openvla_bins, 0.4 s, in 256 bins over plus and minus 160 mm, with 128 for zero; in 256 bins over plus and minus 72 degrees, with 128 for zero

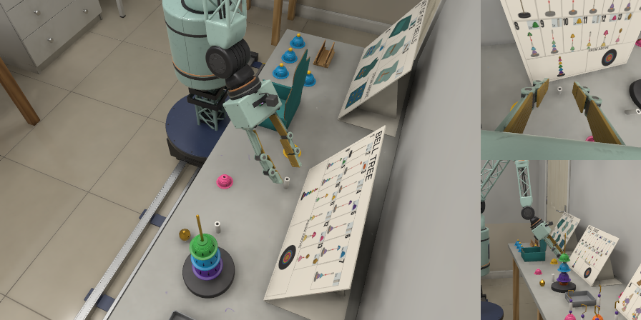R 124 21 1043, 45 82 35, -71 57 -42, 67. Base. Camera 935, -1 -60 -80

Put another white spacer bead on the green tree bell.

134 144 140 128 128 128 42 128 128 128
